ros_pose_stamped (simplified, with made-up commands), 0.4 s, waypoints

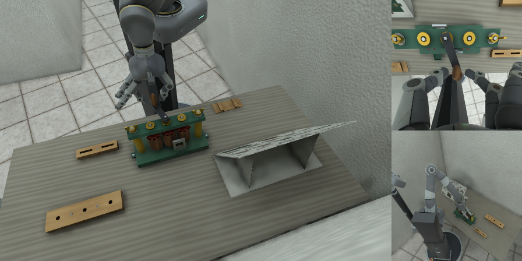R 230 -289 240, 5 -9 -100, -63 -78 4, 37, tips 0 -31 176, 30 122 159, 0 30 178, -30 122 159. Base. Camera 665 -606 781, -34 45 -83, 80 60 0
pose: {position: {x: 0.2299, y: -0.2891, z: 0.2402}, orientation: {x: 0.942, y: -0.332, z: 0.037, w: 0.033}}
gripper: {position: 0.0375}
thumb: {thumb_x: 0.0000, thumb_y: -0.0311, thumb_z: 0.1756}
index: {index_x: 0.0303, index_y: 0.1222, index_z: 0.1594}
middle: {middle_x: 0.0000, middle_y: 0.0297, middle_z: 0.1779}
ring: {ring_x: -0.0303, ring_y: 0.1222, ring_z: 0.1594}
base: {forward: 0.0000, left: 0.0000, turn_left: 0.000}

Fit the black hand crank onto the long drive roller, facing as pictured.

pose: {position: {x: 0.2300, y: -0.2893, z: 0.2744}, orientation: {x: 0.942, y: -0.332, z: 0.037, w: 0.033}}
gripper: {position: 0.0511}
thumb: {thumb_x: 0.0000, thumb_y: -0.0382, thumb_z: 0.1755}
index: {index_x: 0.0303, index_y: 0.1253, index_z: 0.1569}
middle: {middle_x: 0.0000, middle_y: 0.0364, middle_z: 0.1778}
ring: {ring_x: -0.0303, ring_y: 0.1253, ring_z: 0.1569}
base: {forward: -0.0001, left: 0.0000, turn_left: -0.001}
